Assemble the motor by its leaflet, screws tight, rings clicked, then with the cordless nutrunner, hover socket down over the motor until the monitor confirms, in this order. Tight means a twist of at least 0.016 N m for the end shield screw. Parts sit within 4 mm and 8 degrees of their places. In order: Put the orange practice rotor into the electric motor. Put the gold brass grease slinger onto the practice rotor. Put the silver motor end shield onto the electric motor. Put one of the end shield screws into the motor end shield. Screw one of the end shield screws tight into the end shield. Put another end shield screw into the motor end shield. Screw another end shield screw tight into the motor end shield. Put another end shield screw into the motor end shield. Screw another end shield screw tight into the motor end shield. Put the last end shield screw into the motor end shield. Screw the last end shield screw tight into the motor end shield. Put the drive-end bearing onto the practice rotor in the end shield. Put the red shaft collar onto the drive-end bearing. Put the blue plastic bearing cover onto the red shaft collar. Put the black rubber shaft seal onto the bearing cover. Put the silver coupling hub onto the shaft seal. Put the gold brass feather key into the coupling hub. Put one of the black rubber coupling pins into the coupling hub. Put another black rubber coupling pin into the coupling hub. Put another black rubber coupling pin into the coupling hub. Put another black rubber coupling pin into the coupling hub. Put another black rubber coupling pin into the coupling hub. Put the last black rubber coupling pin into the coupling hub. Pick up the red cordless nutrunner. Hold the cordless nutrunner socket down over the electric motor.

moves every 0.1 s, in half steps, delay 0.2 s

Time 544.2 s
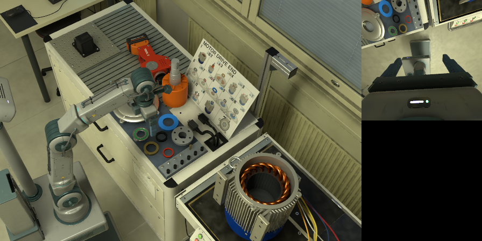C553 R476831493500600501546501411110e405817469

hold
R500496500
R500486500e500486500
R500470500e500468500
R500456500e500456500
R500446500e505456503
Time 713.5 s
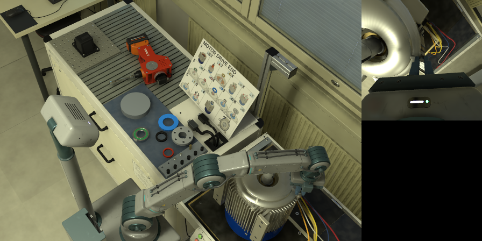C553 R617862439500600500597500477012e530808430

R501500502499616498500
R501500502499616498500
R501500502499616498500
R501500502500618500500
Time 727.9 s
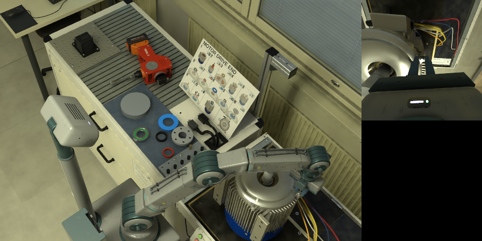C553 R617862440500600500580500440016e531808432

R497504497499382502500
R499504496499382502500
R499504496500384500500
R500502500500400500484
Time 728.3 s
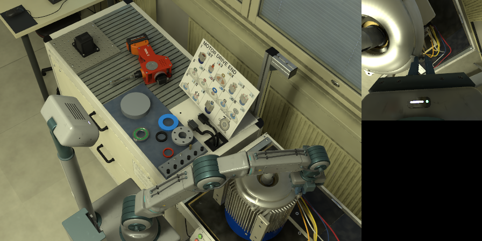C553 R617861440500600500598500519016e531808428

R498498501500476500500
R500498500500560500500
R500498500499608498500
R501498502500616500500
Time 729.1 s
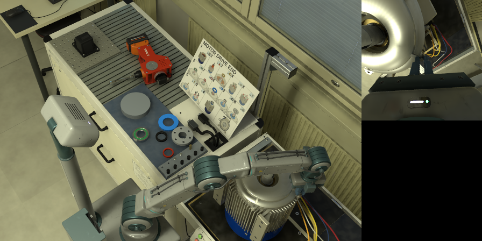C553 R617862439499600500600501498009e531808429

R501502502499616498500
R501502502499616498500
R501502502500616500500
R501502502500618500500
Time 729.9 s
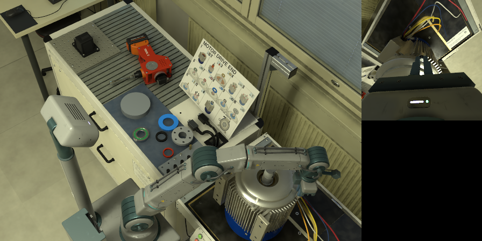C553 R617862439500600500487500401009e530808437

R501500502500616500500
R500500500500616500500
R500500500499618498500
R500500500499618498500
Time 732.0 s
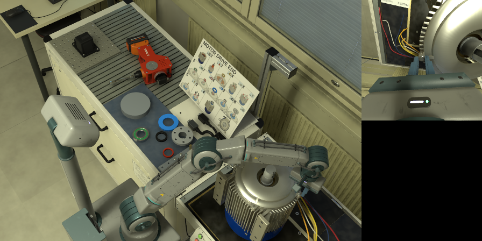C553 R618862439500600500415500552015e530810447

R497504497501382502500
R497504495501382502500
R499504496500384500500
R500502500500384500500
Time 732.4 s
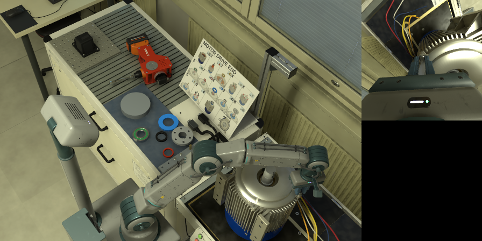C553 R617862440500600501404500471016e530809442

R500500500500384500500
R500498500500384500500
R500498500500384500500
R500500500498382501500
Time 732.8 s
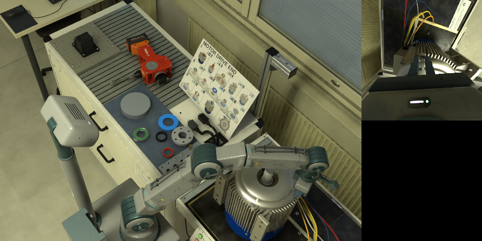C553 R617862439500600501457501410016e530808438

R500500500498382501500
R498502499499384502500
R495502497501384502500
R495504497501384502500
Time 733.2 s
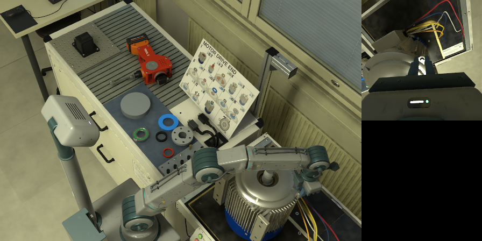C553 R618862440501600500539500408016e530807435

R498504499499382502500
R499502498498382501500
R498504499499384502500
R497504497499384502500
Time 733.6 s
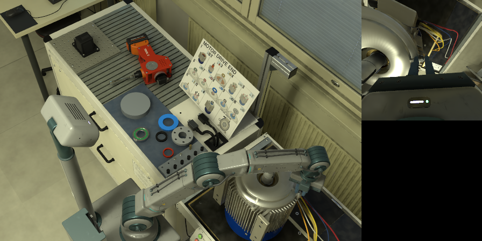C553 R618862440500600500594500467015e530807431

R499504496501384502500
R499504498500382500500
R500500500500398500484
R501498502500476500500
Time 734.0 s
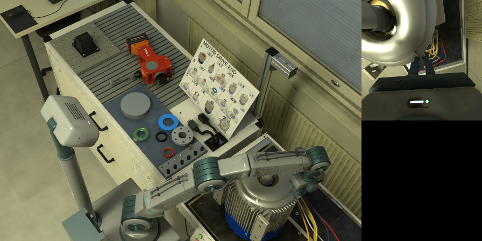C553 R617862439499600500588501548016e531808427

R500500500500562500500
R500500500499608498500
R500500500499616498500
R500500500500616500500
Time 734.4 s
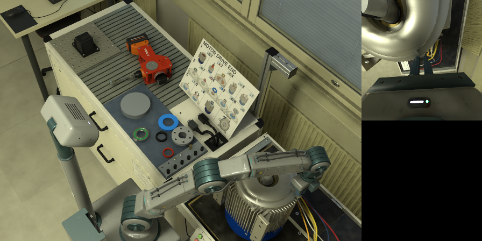C553 R617862439500600500588500548010e531808426

R501500502500616500500
R501500502499618498500
R501500502499618498500
R501500502499618498500
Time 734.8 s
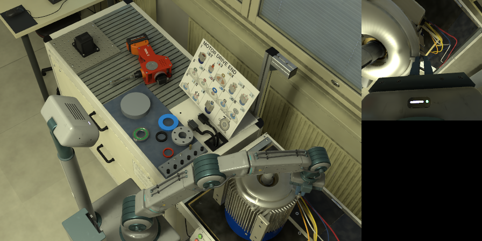C553 R617862439499600500595501467010e531808430

R501500502500616500500
R501500502500616500500
R501498502499618498500
R501498502498618499500
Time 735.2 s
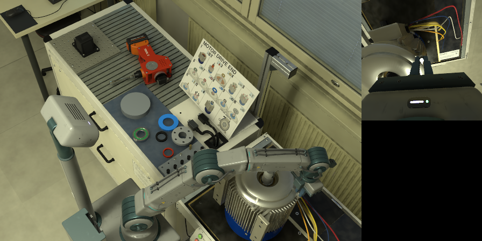C553 R617862439499600501539501408010e530808434

R501498502498616499500
R500498500499616498500
R500498500499616498500
R500498500499618498500
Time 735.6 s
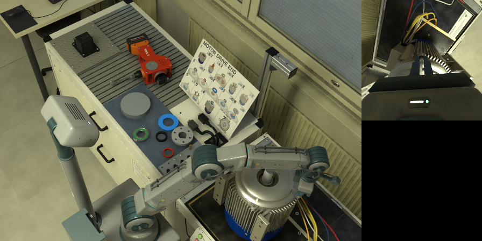C553 R617862439500600500458500409010e530808438

R500498500499618498500
R501498502499616498500
R501498502500616500500
R501498502499618498500
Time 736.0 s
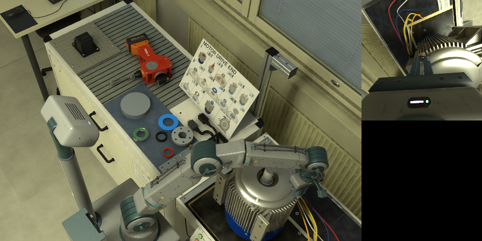C553 R617862439500600500404500471010e530808441

R501498502497618497500
R500498500497618497500
R500498500499610498500
R500498500499570498500
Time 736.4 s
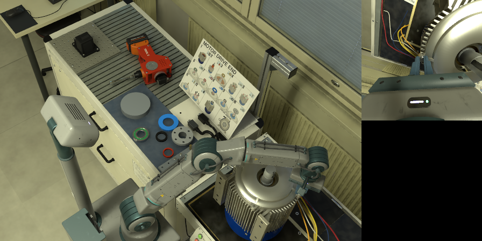C553 R617862439500600500414500552010e530810445

hold
hold
hold
R501498502500456500510
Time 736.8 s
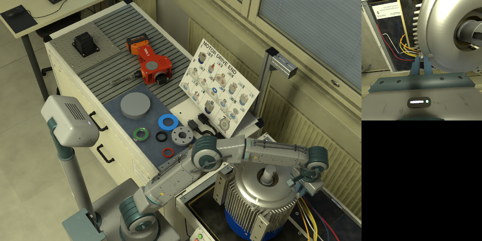C553 R617862439500600500442500582010e531811448

R501498502500408500506
R497504503500384500500
R498504499500384500500
R497504497499384502500
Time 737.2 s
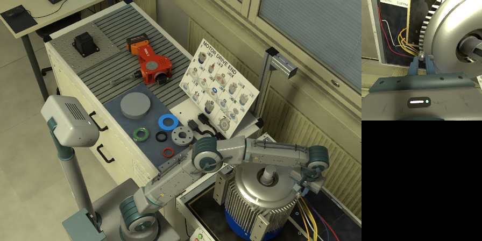C553 R618862440500600500415500552016e531810446

R497504495499382502500
R497504495501382502500
R499504496501382502500
R500502500500384500500
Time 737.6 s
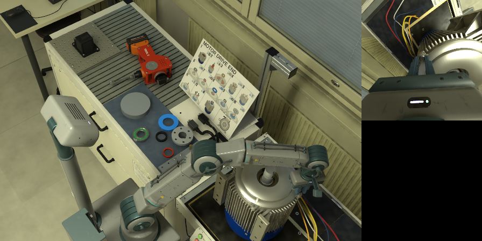C553 R617862440500600500404500471016e530809443

R501500502500384500500
R500498500500384500500
R499498498500384500500
R499500498500384500500
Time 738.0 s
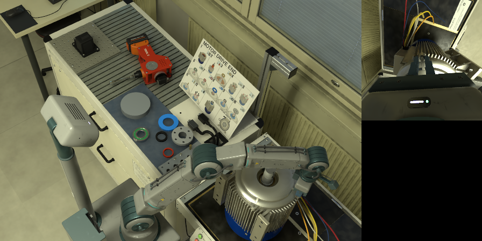C553 R617862439500600500457501410016e530808438

R498500501499384502500
R498502501499384502500
R498502499501384502500
R497504497501384502500
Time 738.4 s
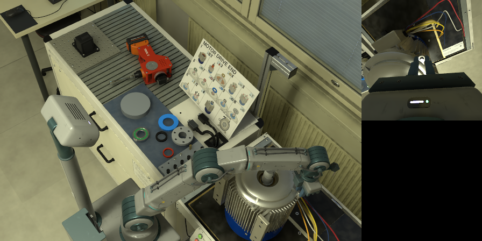C553 R618862439500600500538500407016e530807434

R497504497500384500500
R500502500500382500500
R498502499498382501500
R497504497498384501500
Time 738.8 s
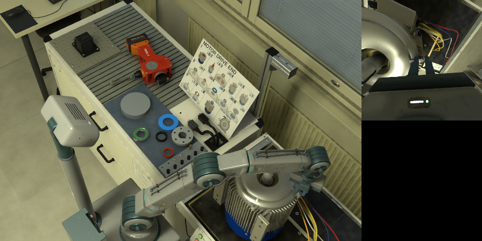C553 R618862440500600501594500466015e530808431

R497504497500384500500
R499504498501384502500
R500502500500384500500
R500500500500384500500
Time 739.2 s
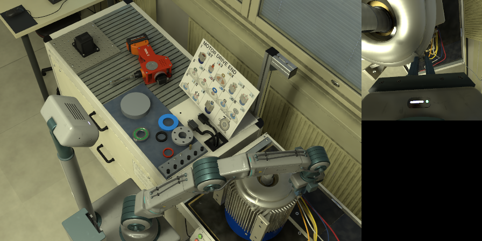C553 R617862439500600500588500547016e531808427

R500498500500390500500
R502498499500430500500
R502500499500472500500
hold
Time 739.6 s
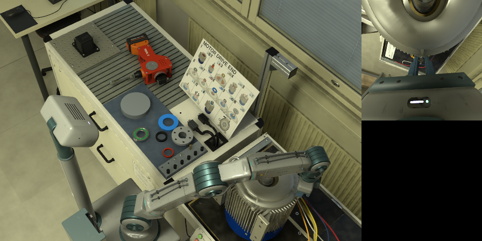C553 R617862439500600500529500596016e531808423

hold
R500500500500502500484
hold
hold
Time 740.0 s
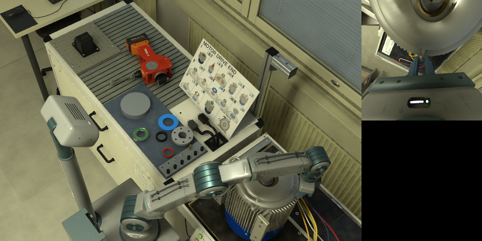C553 R617862439500600500524500597016e532809423

hold
R498500501500508500500
R499500502500546500500
R499500502500588500500
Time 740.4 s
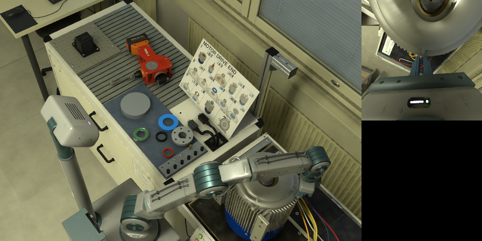C553 R617862439500600500525500597009e532809423

R499500502500610500500
R499500502500610500500
R501500502500586500500
R501500502500558500500
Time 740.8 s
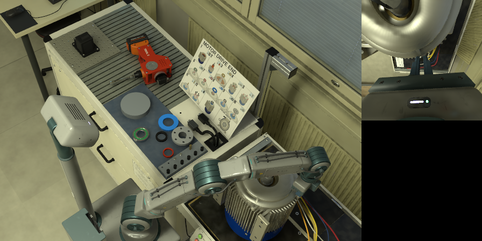C553 R617862439500600500576500565009e531808425

R500500500500542500500
R500500500500538500500
R500500500500538500500
R501500502500544500500
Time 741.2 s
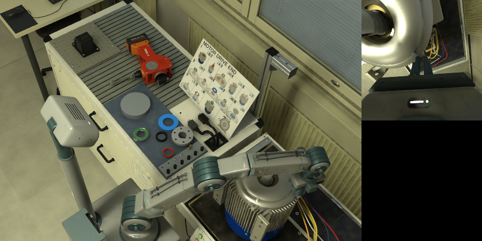C553 R617862439500600500596500528009e531808427

R501500502500570500500
R501500502500596500500
R501500502499612498500
R501500502498610499500
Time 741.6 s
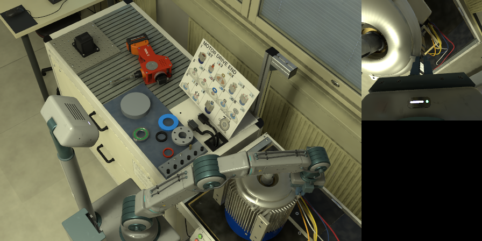C553 R617862439499600500599501486009e531808429

R501500502500586500500
R501500502500558500500
R501498502500542500500
R501498502500538500500
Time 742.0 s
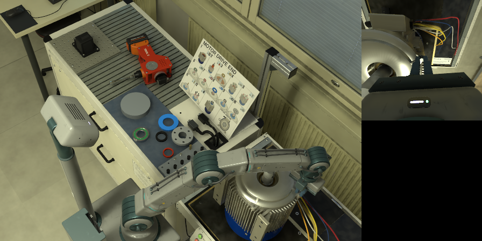C553 R617862439500600500567501426009e530807433

R501498502499538498500
R501498502499544498500
R501498502499570498500
R500500500500494500500
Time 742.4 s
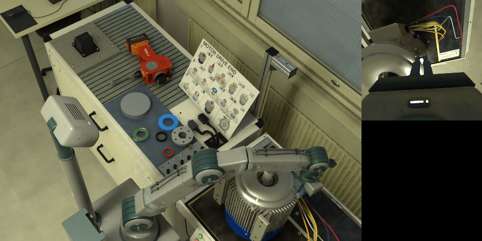C553 R617862439500600500544500410009e530808434

hold
hold
hold
hold
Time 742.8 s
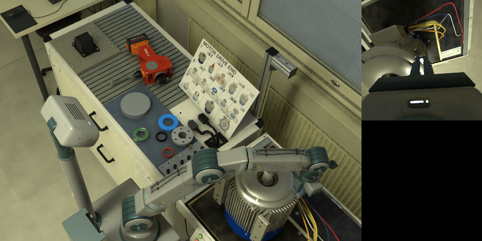C553 R617862439499600500542501409009e530808434

R501500502500512500500
R501500502500524500500
R501500502499520498500
hold
hold
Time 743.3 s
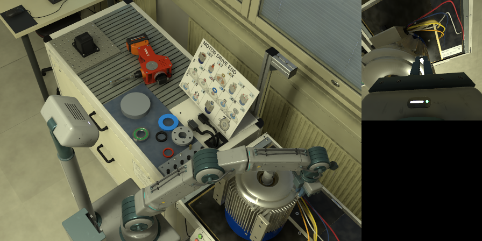C553 R617862439499600500535501406009e530808434

R500500500500546500500
R500500500500592500500
R500500500499616498500
R501500502499610498500
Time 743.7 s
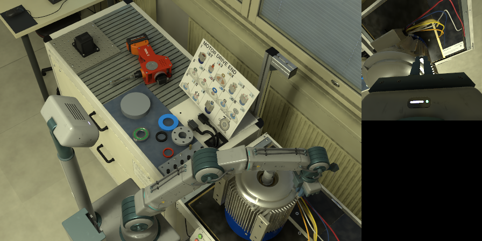C553 R617862439499600500521501402009e530808435

R501500502500578500500
R501500502500544500500
R500500500500526500500
R500500500500520500500
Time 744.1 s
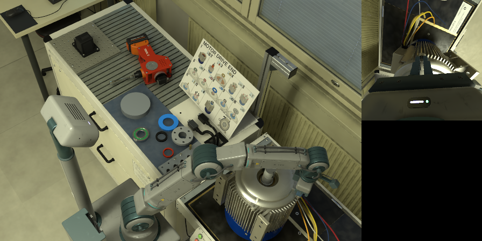C553 R617862439500600500451500413009e530808438

R500500500500520500500
R500500500499524498500
R500500500499538498500
R500500500500552500500
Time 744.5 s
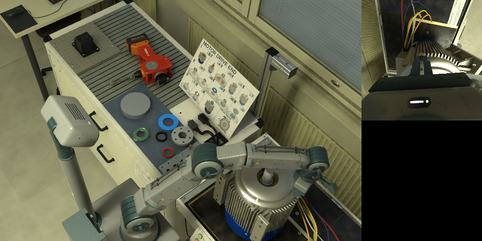C553 R617862439500600500437500423009e530808439

R500500500500560500500
R501500502500562500500
R501500502499564498500
R500500500500486500500
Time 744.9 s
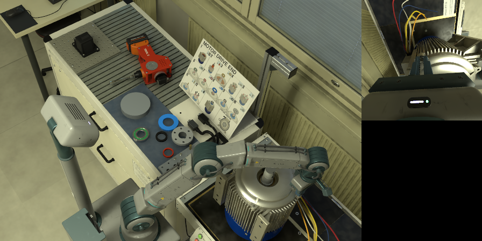C553 R617862439500600501414500448009e530808441

hold
hold
hold
hold
